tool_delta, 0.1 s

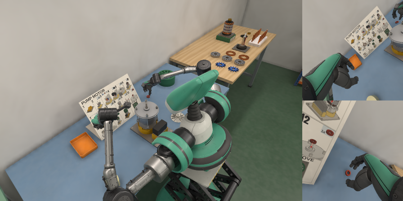R -56 974 1198, -2 100 3, -54 -3 84, 40, tips 15 19 124, 24 74 126, 6 75 125, -10 40 66, -22 39 60. L -237 724 610, 1 100 0, 63 -1 -78, 14, tips 15 -27 124, 15 -68 126, 6 -44 74, -10 -40 66, -21 -40 59. Base. Camera 1056, -2 66 75, 100 3 0

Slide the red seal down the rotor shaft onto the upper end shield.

R486516532499499498501t500499500i500500500m500500500r500500500l500500500 L500500500500500500501t500500500i500500500m500500499r500500500l500500500 B500500500
